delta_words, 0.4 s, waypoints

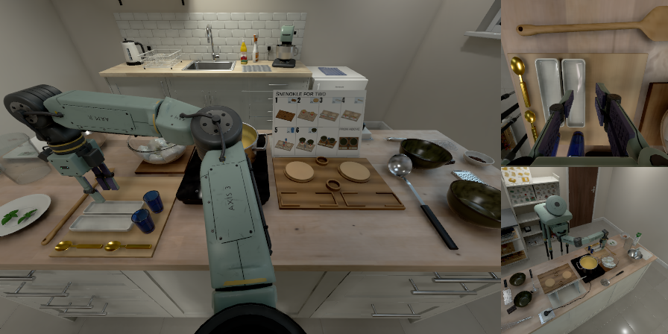R -419 388 355, 0 100 -2, 1 2 100, 37. Base. Head 0 40. Camera 458, 0 64 76, 100 0 0

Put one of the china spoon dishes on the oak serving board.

R left 1 down 34 tipaway 0 close 15 B500500500
